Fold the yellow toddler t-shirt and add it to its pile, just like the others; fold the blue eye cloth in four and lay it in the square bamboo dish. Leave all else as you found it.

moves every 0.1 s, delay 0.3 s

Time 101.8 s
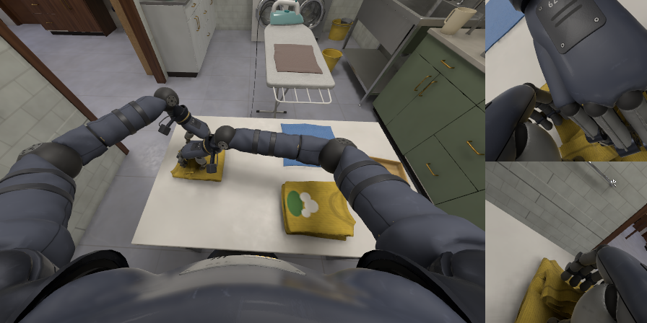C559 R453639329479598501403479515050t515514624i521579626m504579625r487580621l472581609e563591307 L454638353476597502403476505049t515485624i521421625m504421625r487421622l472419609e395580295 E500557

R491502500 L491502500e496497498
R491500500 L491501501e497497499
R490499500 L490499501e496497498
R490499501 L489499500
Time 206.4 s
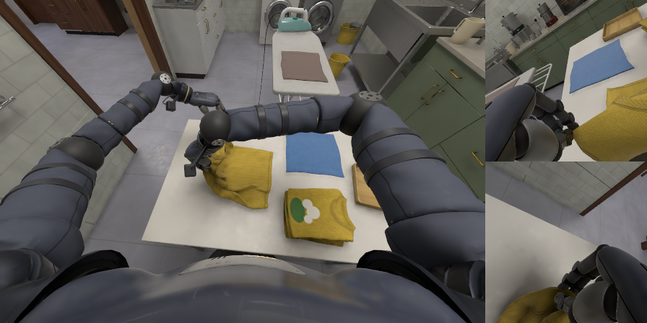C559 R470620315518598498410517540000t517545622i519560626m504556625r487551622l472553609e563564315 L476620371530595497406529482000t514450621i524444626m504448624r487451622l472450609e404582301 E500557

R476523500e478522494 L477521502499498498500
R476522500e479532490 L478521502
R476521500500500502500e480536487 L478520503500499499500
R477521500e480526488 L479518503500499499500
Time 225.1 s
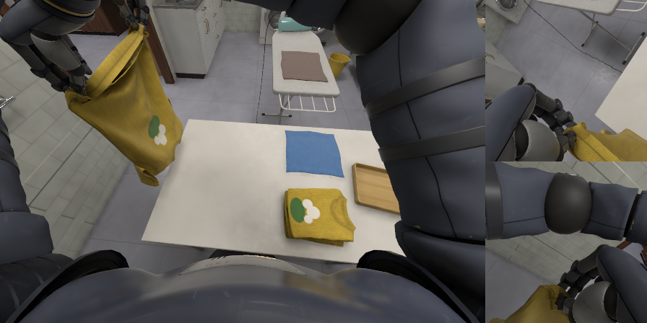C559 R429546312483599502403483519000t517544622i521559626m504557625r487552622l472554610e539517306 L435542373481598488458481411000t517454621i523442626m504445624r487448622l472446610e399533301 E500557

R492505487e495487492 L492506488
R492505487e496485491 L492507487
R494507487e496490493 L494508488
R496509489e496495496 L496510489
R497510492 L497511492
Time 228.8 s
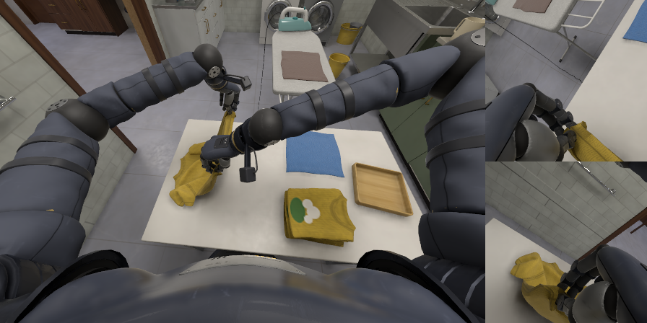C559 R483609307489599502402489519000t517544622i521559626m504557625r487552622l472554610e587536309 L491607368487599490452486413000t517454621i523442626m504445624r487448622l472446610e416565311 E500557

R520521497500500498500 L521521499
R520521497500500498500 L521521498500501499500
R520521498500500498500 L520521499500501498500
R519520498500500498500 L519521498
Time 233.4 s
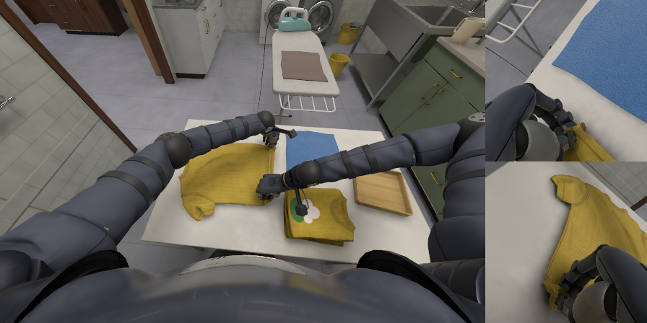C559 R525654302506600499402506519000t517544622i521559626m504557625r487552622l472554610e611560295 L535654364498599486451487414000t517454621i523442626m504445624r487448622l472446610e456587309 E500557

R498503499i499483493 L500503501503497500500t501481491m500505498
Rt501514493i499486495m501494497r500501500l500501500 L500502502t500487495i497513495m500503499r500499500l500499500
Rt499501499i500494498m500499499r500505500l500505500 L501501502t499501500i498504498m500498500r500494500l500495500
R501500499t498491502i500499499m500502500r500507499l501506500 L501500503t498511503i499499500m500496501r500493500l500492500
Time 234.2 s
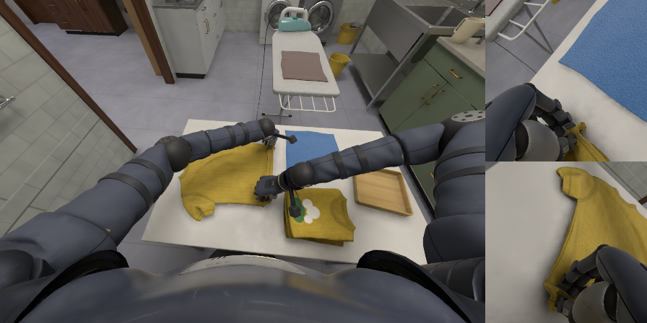C559 R524657301512599499402512519002t515541622i521558625m504558625r487556622l473558610e608562297 L535656366500600494457495410001t516459623i521443625m504443624r487443622l472442610e455590308 E500557

R501499500t501498500i500504500m500504500r500504500l500505500 L501500502t500508500i500497500m500496500r500496500l500495500
Rt501498500i500504500r500504500 L501500502t500507500i500496500m500496500r500495500l500495500
R501500500t500497500i500504500m500504500r500504500l500504500 L501500502t500502500i500495500m500496500r500495500l500496500
R501500500t500496500i500504500m500503500r500504500l500504500 L502500502i500495500m500496500r500496500l500496500
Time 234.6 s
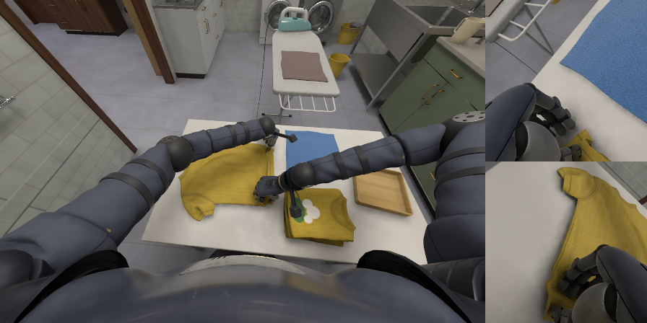C559 R524656301512599499402512519019t514529624i521563625m504563625r487563621l473565610e609562297 L535656367500600494456495410020t515473625i521437625m504437625r487437622l472435609e457589308 E500557

R502500500t500496500i500504500m500504500r500503500l500504500e502503497 L502500502t500501500i500495500m500495500r500495500l500495500
Rt500496500i500504500m500504500r500504500l500504500e503503497 L501500502m500496500
R501499499t500497500 L500499503i500497500m500497500r500497500l500497500
R500494499 L500494502
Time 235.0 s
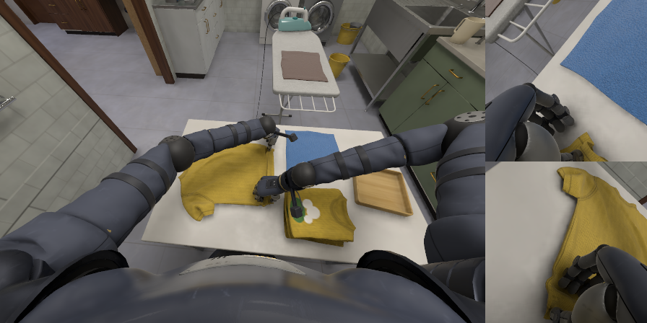C559 R524656301512599499402512519026t515526624i521568625m504568625r487568621l473570610e609562297 L536657368500600494456495410031t515478624i521431625m504432625r487431622l472429609e458589308 E500557

R500489500t500498500i500502500m500502500r500502500l500502500 L500488502t500501500m500499500r500499500l500499500
R499485500500500501500r500501500 L499484501m500499500
R498483499t500498500i500502500m500502500r500502500l500502500 L498481502t500501500i500499500m500499500r500499500l500499500
R497482500500500501500 L498480502m500499500
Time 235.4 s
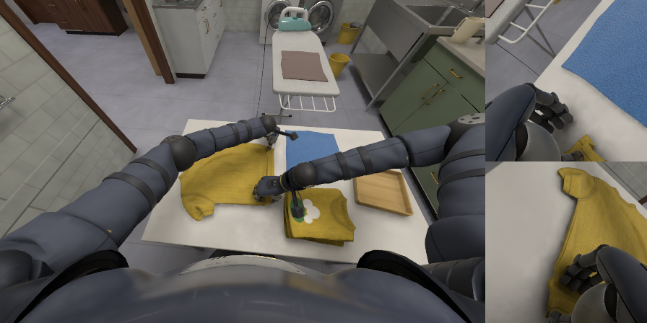C559 R525655301512599499402512519034t515523624i521571625m504571625r487572621l473574610e610562296 L536655369500600494456495410036t515479624i521427625m504428625r487427622l472425609e459588308 E500557

R497482500500501502500t500498500m500501500 L497481502t500501500m500499500r500499500l500499500
R495484499500503502500 L495483502e492489505
R492486498500505502500 L491486502500499500500
R487488497501506502500 L486488503500498500500
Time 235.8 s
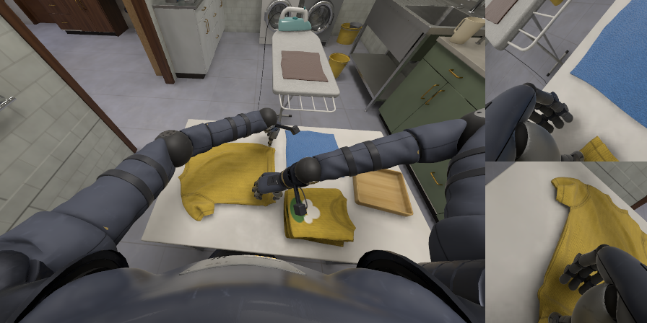C559 R524648301510599499402510519038t515521624i521574625m504574625r487574621l472576610e612557295 L536648370500600494457495410038t515480624i521426625m504426625r487426622l472424609e457586310 E500557

R482488497501508502500 L480489504500498500500
R476489496500510502500 L473489505500498500500
R472489495501510503500 L468490506500497500500
R469491494501510503500 L465491506
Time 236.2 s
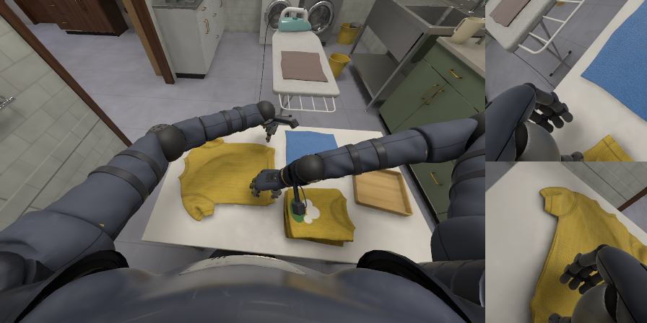C559 R521642300507600499403507525040t515519624i521574625m504574625r487575621l472576610e613558294 L532642371500600495458495409039t515480624i521426625m504426625r487425622l472424609e452582312 E500557

R467492494501510502500e473519517 L463492506500498501500
R466495494501510502500e468519518 L462494506500497501500
R467496495501510503500 L463496506
R469498497501510502500 L465499505499498500500e474495497
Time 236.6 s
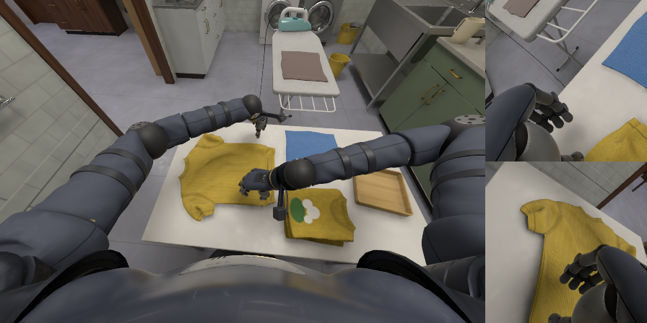C559 R509638298503600499408503539040t515519624i521574625m504574625r487575621l472576610e607566298 L519637373500600495461495408039t515480624i521426625m504426625r487425622l472424609e440581312 E500557

R471500497500509501500 L468500504499497500500
R472501498500509500500 L469500505499497500500
R472501498500509500500 L470501504499498500500
R472500498501508500500 L471501503499498500500
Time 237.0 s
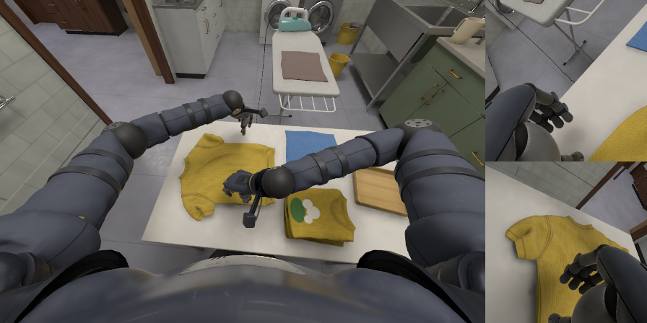C559 R495636296500600500415500553040t515519624i521574625m504574625r487575621l472576610e593574305 L504636376499600495464495407039t515480624i521426625m504426625r487425622l472424609e428580311 E500557

R473501498501508500500e465510506 L472501502499498500500
R475502499500508500500 L473502502499498501500
R477503500500507500500 L474503503499498501500
R478504500500507500500 L476504502
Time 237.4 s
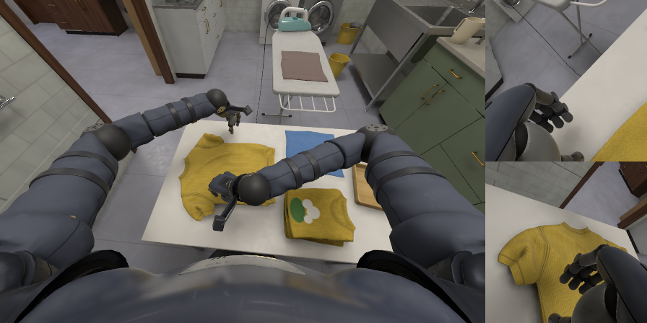C559 R483636296500600500422500563040t515519624i521574625m504574625r487575621l472576610e578581308 L491636378500600494468494406039t515480624i521426625m504426625r487425622l472424609e419579309 E500557

R479504500500506500500 L477504502499499500500
R481504500501505500500 L479504501499498500500
R484504500501505500500 L482504501e490497496
R487504500500504500500 L486504501
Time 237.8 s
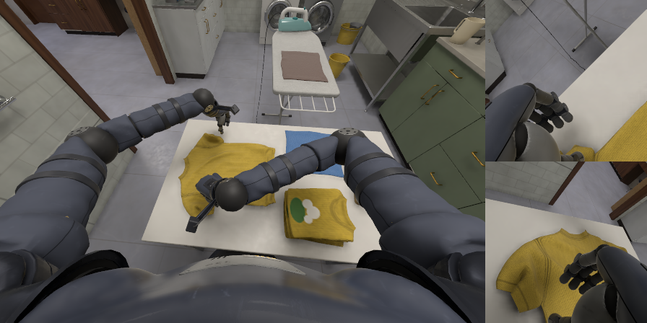C559 R472638295500600500430501572040t515519624i521574625m504574625r487575621l472576610e565585309 L479637379499600492470493405039t515480624i521426625m504426625r487425622l472424609e412579306 E500557

R489502500500503501500 L489502501500499500500
R494501500 L493502500
R498501500500501500500
R500500500
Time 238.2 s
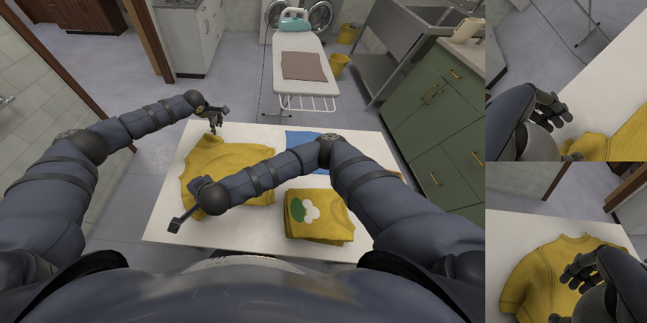C559 R465640296501600500435500576040t515519624i521574625m504574625r487575621l472576610e556589308 L472639380499600492472492404039t515480624i521426625m504426625r487425622l472424609e408579304 E500557

hold
Rt500501500r500499500 L500500499t500499500i500501500m500501500r500501500l500501500
R500502503m500499500e500497502 L498501496
R499504507t500502500i500498500m500498500r500498500l500498500 L497503492501500500500i499500500m500500501r500502500l500502500
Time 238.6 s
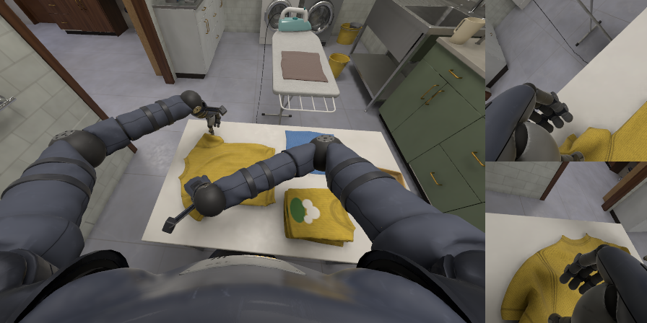C559 R463640296500600500437500578040t515519624i521574625m504574625r487575621l472576610e554590308 L470640380500600491473492404039t515480624i521426625m504426625r487425622l472424609e406579303 E500557

R498505510t501505499m500499500 L495505489t501495499i500502500m500501500
R498506512t500503500m500497500r500497500 L494506487502500500500t500497500i500503500m500504500r500503500l500503500
R498508513t500504500m500499500l500498500 L493508486502500500500t501495499m500502499
R497510513t501509498i500496499m500497499r500496500l500496500 L493510485502500500500t500499500i500503500m500503500r500503500l500503500
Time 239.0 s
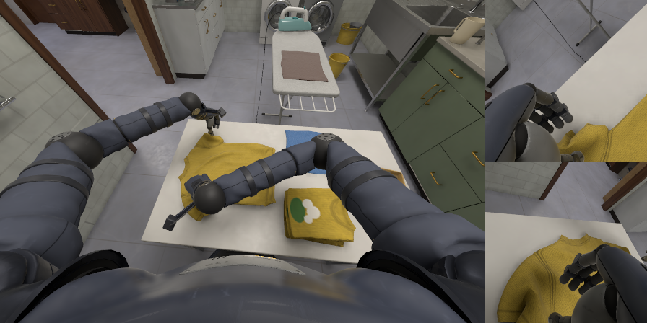C559 R463641298500600500437500578037t515521624i521573625m504573625r487573621l472575610e555588308 L469640377500600492473492404038t515479624i521427625m504426626r487427622l472425609e405579302 E500557

R497512513t500502500i500496500m500497500 L494511486503500500500t500496500
R498513513t500501501m500496501r500496500l500496500 L495512486503500500500t501490498i500505499m500503499r500504500l500504500
R498513512i500498501m500496501 L495513488502500500500t500500501i500501500m500501500
R498513510t500501500i500497500r500498500l500497500 L497514490502500500500t500496499i500504499m500503499r500503500l500503500
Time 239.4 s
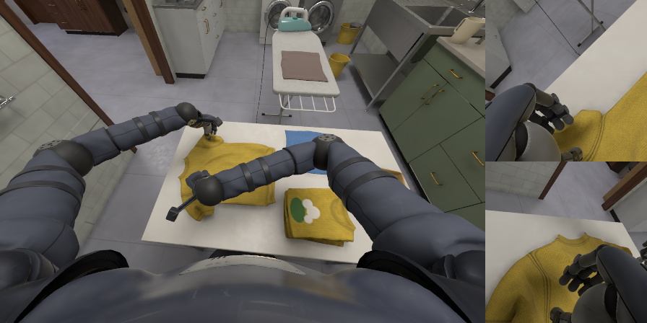C559 R462645303500600500437500578027t516529623i521570625m504570625r487569621l472572610e555589308 L466644372500600496473496404030t515475624i521431625m504430625r487430622l472428609e399581298 E500557

R499514508t500505499m500498499e499502499 L498514492502500500500t499502501i500501500m500502500
R499514507501500501500t500509498i500496499m500498499r500499500 L498515493502500499500t500498500m500501500r500501500
R499513506t499500500i500501500m500499500 L499514495t500492498i500503500m500501500
R499513504t500502500i500499500m500498500 L500514495501500500500t499500500i500499500m500499500r500501500l500501500
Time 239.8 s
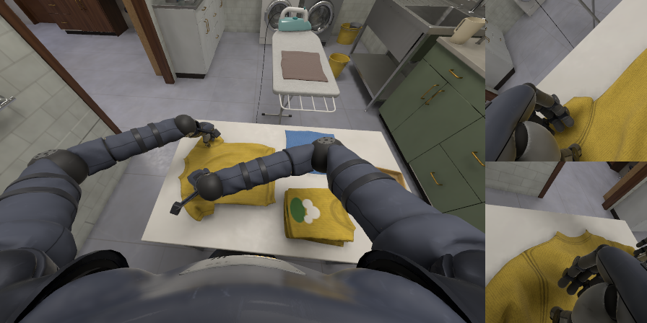C559 R461650308500600500437500578023t515528624i521566625m504566625r487566621l472568610e556591307 L464650367500600499473499404021t516470624i521434625m504433625r487434622l472432609e396585294 E500557

R500511503501500501500t500497501i500501501m500501501 L500511497t500497499i500501500m500501500e501502499
R500509503t500503500i500498500m500499500r500495500l500495500 L500509498t500505502i500500501m500502501
Rt500497500i500499500m500501500r500499500l500499500 L500505500t501500500i500501500m500500501r500503500l501503500
Rr500501500 Lt501494498i500504499m500501499r500504500l501504500
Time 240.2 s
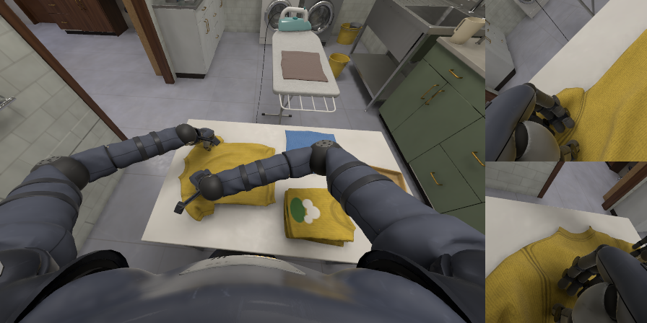C559 R461656311499600501437499578017t515532624i521565625m504564625r487565621l472567610e555593306 L464656365500600501473501404018t515467623i521435625m504433625r487435622l472433609e395588291 E500557

R499502499 L500501501t500502501i500500501m500501500r500499500l500499500
R498502499t500496501 L499501502t499505501i500499500m500502500
R497502498t500497501r500498500l500498500 L498500502t500502501i500499500m500500501r500502500l500502500
R496502497t501503500i500498500m500499500r500495500l500495500 L497501503t500496500i500501500m500501500r500505500l500505500
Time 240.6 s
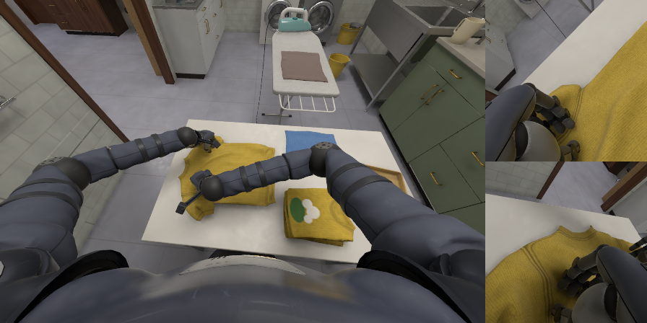C559 R460658312499600502437498578018t515532623i521564625m504564625r487564621l472566610e555594306 L463658365500600501473501404014t516465623i521437625m504435625r487438622l473436609e396589292 E500557

R494502496t501505499 L497501504t500497500
R494502497i500498499r500497500 L497501504
R494502497t501502500i500499500m500499500r500498500l500498499 L497501504r500502500l500502500
R494502497t501499500 L497501504
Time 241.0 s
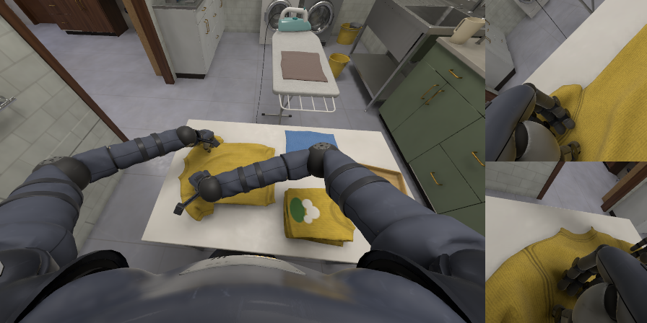C559 R459658311499600502437498578017t514532624i521563625m504564625r487561622l472563610e554594306 L463658366500600501473501404014t515466624i521438625m504436625r487440622l472438609e395588292 E500557

R494502497t501498501i500501501 L497501503t500501500
R495502497r500499500 L497501503
R496502497t500498501 L497501503
R497502498r500499500l500499500e497505497
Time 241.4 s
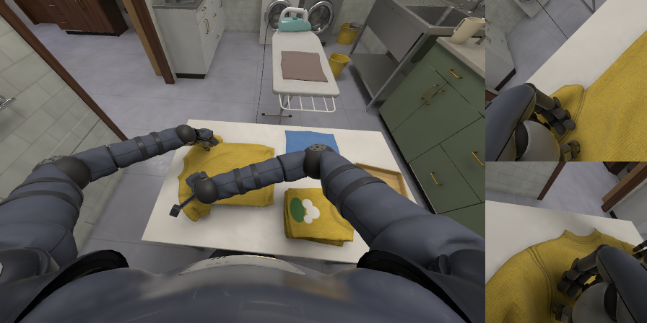C559 R456658310499600502437498578012t515534623i521561625m504562624r487559622l472560609e552595305 L462658367500600501473501404014t515466624i521439625m504437625r487442622l472440609e396588292 E500557

R498502499r500499500e499505497 L499501502
R499501499e499504498 L499500501
R499496499e500503498 L500494501
R500490498t501498501e501502499 L500488501
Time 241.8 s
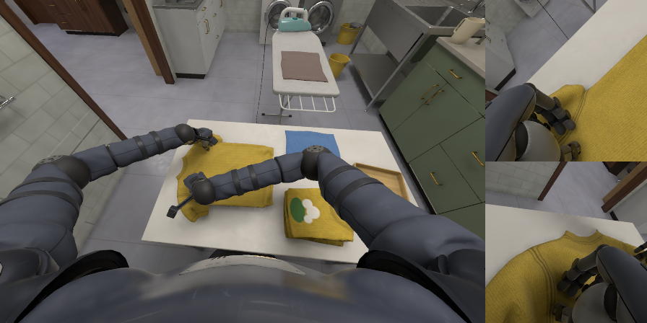C559 R455657309499600502437498578014t514533624i521562625m504562625r487558622l472560609e550596304 L461657368500600501473501404015t516468624i521439625m504437625r487442622l472440609e396588292 E500557

R500485499499500499500e501497501 L501482501
R501482499t500497501i500502500m500502501r500507500l500508501e500493504 L502480500499500500500t499503500i500497500m500499500r500493500l500493500
R501482499t500498500 L503482501
R503485499500498500500t500498500i500502500m500502500r500506500 L504486501t500503500m500499500r500494500l500494500
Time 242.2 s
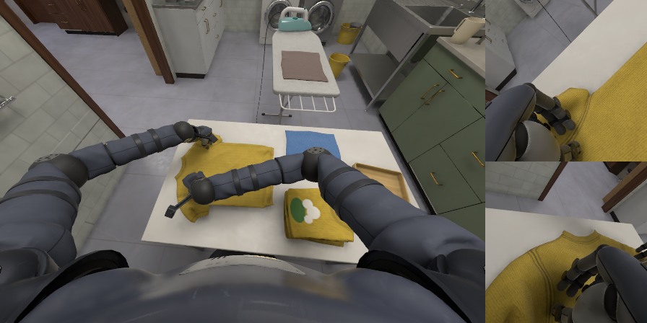C559 R455655308499600501437499578016t515532624i521562625m504562625r487557622l472559609e551597303 L461654368500600501473501404015t516467624i521439625m504437625r487442622l472440609e395586292 E500557

R507487499499496500500r500503500 L509487502t500502500i500499500
R512488498500495499500i500501500m500501500l500501500 L515488502i500499500m500499500r500498500
R519489496500494500500 L524488502r500499500l500499500
R525489495500494500500t500499500i500501500m500501500r500501500l500501500 L530489502t500501500i500499500m500499500
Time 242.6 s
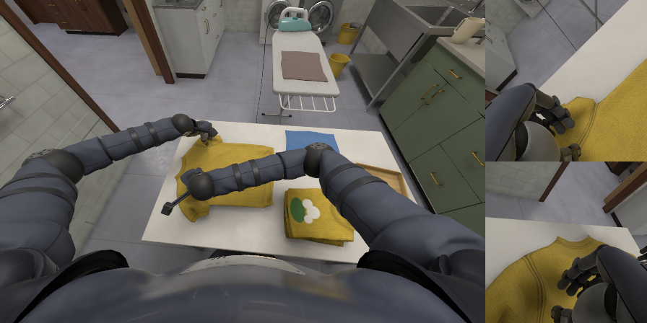C559 R456648308500600500435499576020t515529625i521564625m504564625r487564622l472567610e551594305 L462647369500600501473501404020t515470624i521436625m504436625r487435622l472433609e395583293 E500557

R530490494500493500500 L536491501e523499517
R534492494499493500500t500498500i500501500m500501500r500501500l501501500e537487503 L540492501t500502500i500499500m500499500r500499500l500499500
R537493494499493500500 L542493501
R538494493500493500500i500501500m500501500r500501500l500501500 L543495500i500499500m500499500l500499500
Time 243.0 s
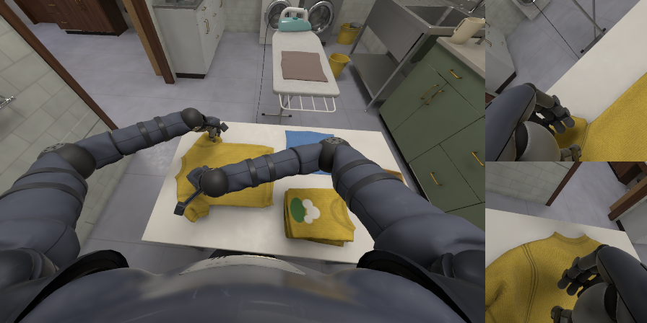C559 R465643306500600501429499571022t514529625i521565625m504565625r487566622l472568610e560591307 L473642369500600500473500404022t515471624i521435625m504435625r487434622l472432609e400583298 E500557

R537496494500493499500 L541497499
R535498495500492499500 L538498498
R532500496499492499500e536486492 L535499498500500500500
R531500497499493499500e532483492 L534500498
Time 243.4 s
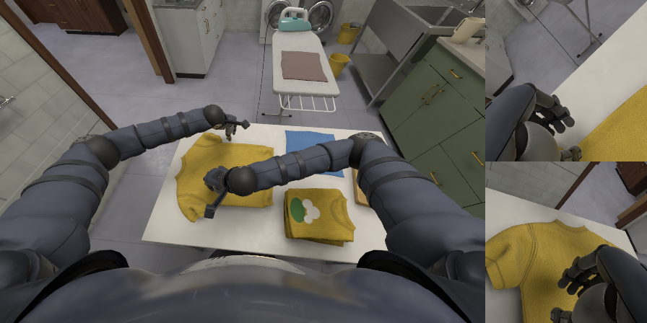C559 R480640303500600501422499562024t514527625i521566625m504566625r487567622l473569610e577586307 L491640369500600500473500404024t515473624i521434625m504434625r487433622l472431609e412584304 E500557

R529500498499493498500 L532501498
R528501499499493498500 L531502497
R527501499499493499500 L530503497e526499505
R526502500500493499500 L529503497
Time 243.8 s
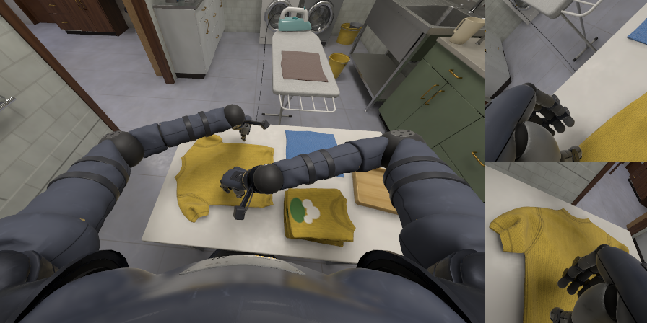C559 R494640302501600500416501553025t514527625i521567625m504567625r487567622l472569610e592580303 L506640369500600500473500404025t515473624i521433625m504433625r487433622l472431609e425585308 E500557

R525502501500494499500 L527503497
R523503501500494498500 L525503497
R520503501499495498500 L522504497
R517503500499496499500 L519504497
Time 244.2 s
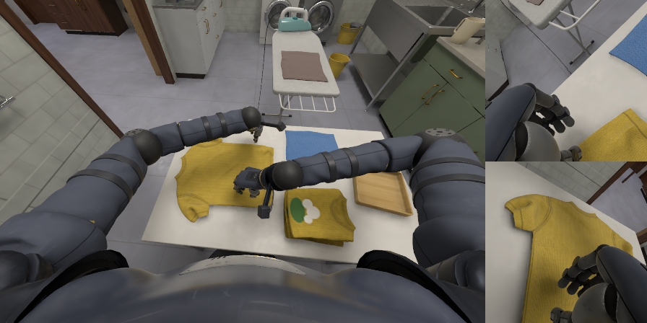C559 R506640301503600500410503544025t514527625i521567625m504567625r487567622l472569610e604574298 L519641367500600500473500404025t515473624i521433625m504433625r487433622l472431609e437586310 E500557

R515503501500497500500 L516504498
R512503500500497499500 L513503498
R507501501 L508502498
hold
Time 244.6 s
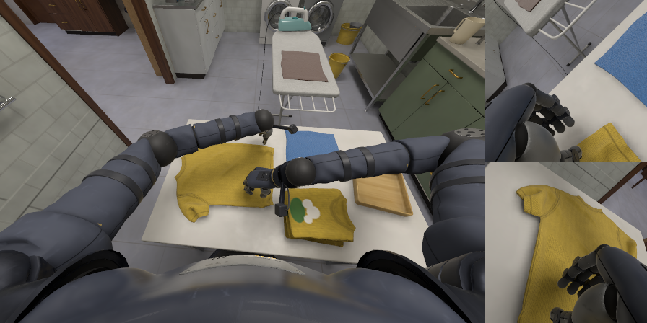C559 R514642301505600499408504538025t514527625i521567625m504567625r487567622l472569610e611570293 L528642366500600500473500404025t515473624i521433625m504433625r487433622l472431609e446587310 E500557

hold
hold
R501500500500502500500
R502500500500505501500 L500500499499500500500
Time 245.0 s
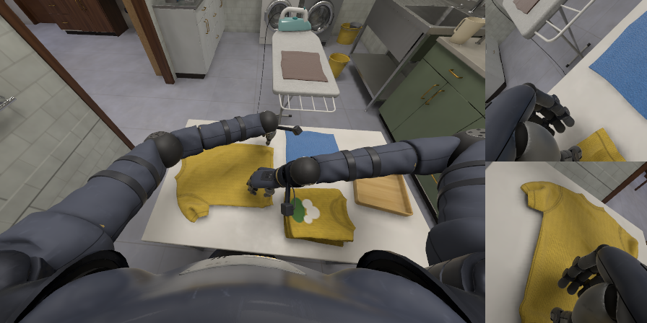C559 R517642302505600500407505536025t514527625i521567625m504567625r487567622l472569610e614568291 L531643366500600500473500404025t515473624i521433625m504433625r487433622l472431609e450587310 E500557

R503500500500507501500 L501500499
R503500500501508500500 L501500499498500500500
R503501500501509500500e502506496
R503501501501511501500t501499500i500501500m500501500r500501500l500501500 L500500499499499500500
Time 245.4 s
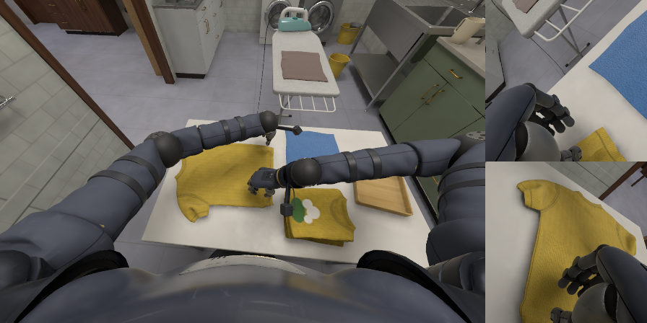C559 R517642302505600499409505540025t514527625i521567625m504567625r487567622l472569610e614569291 L531643365500600499473499404025t515473624i521433625m504433625r487433622l472431609e450587310 E500557

R504501501500512501500 L501500499498499500500
R504501500500512500500 L501501498
R504502500501513500500 L501501498498500501500
R504502501501514501500 L500502498498500501500r500499500
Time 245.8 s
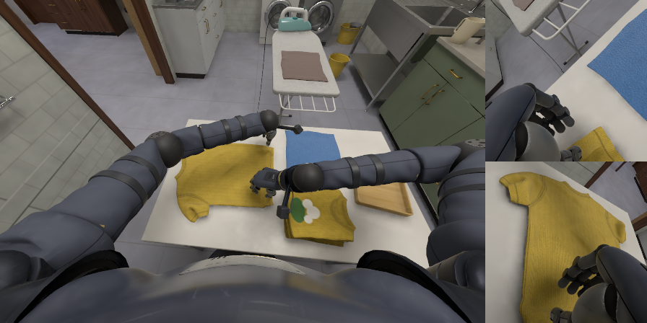C559 R519642302504600500416503554026t515526625i521567625m504567625r487568622l472569610e616572288 L531643365500600497473497404025t515473624i521433625m504433625r487433622l472431609e450587310 E500557

R504503500501515501500 L501501499498500500500e504494503
R504503501501515500500t500499500m500501500l500501500 L501502498497500500500e502493503
R504503500501515500500 L501502499497499500500e504495502
R504504500501516501500i500501500r500501500 L501503499
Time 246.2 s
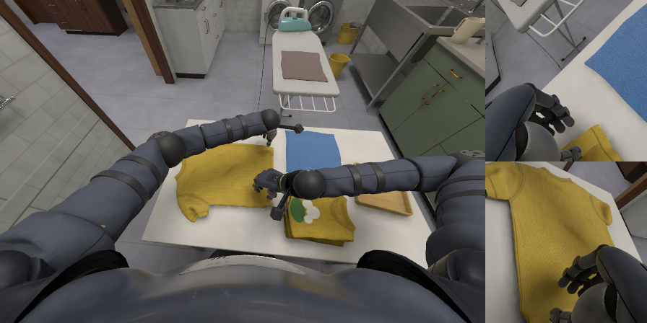C559 R521643302503600500428502569027t515526625i521568625m504567625r487568622l472570610e617577285 L532644364499600494474494404025t515473624i521433625m504433625r487433622l472431609e452587310 E500557

R503505500501517501500 L501503499498500500500
R503505500501517501500 L500503498497500501500
R503505500501516501500e492513500 L500503499497499501500
R503505500501516500500 L500504499498499500500
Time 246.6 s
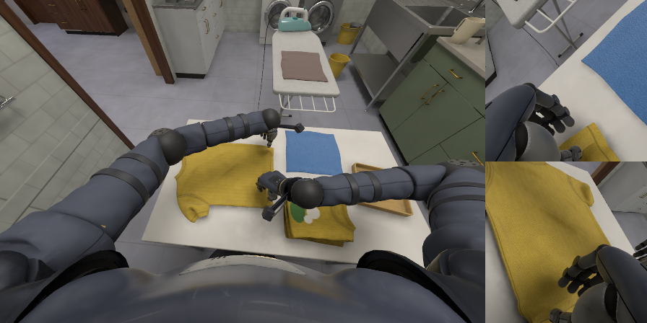C559 R523645303502600500446501584028t515525625i521568625m504568625r487569622l472571610e616582283 L532645363499600491475491404025t515473624i521433625m504433625r487432622l472431609e453585310 E500557

R503505501501516500500 L500504499498500500500
R502506500501516500500t500499500i500501500m500501500r500501500l500501500 L500504499497500500500i500499500m500499500l500499500
R501506500501516500500 L501504499497499500500
R501506500501515501500 L501505499498499500500
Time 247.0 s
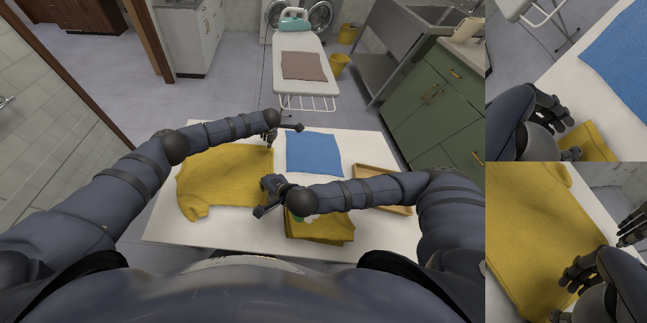C559 R524647303501600501469499595028t515525625i521569625m504568625r487569622l472571610e612588283 L532647363499599487475487404025t515473624i521433625m504433625r487432622l472431609e454585310 E500557

R501506500501511501500 L500505499
R501507499500507500500 L500506499
R501508500500504500500e496503501 L499508499
R501509500500503500500 L499509499
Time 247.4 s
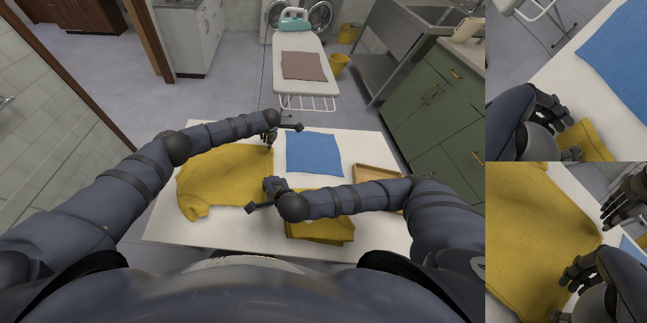C559 R525650303500600502491498600030t515525625i521569625m504569625r487570622l472571610e608595282 L533649362498599483476483404026t515473624i521432625m504432625r487432622l472430609e456586309 E500557

R501510500500502500500 L499509500
R500510499500502499500 L500509500
R500508500500502500500 L500508499
R500508500500502500500 L500507499
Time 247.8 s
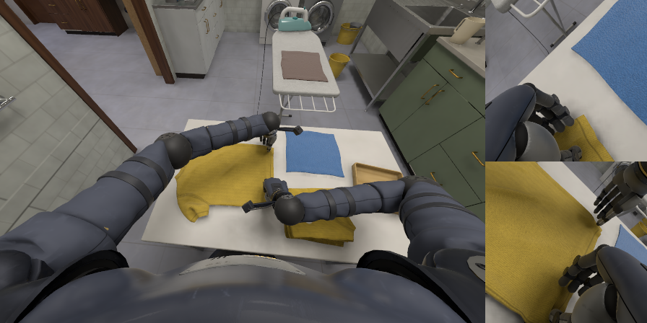C559 R525653303500600503497497600030t515524625i521569625m504569625r487570622l472571610e607598282 L532652362499599483476483404026t515473624i521432625m504432625r487432622l472430609e456588309 E500557

R500507500500502500500 L500507500
R500505499 L500506500
R500504500500501500500
hold
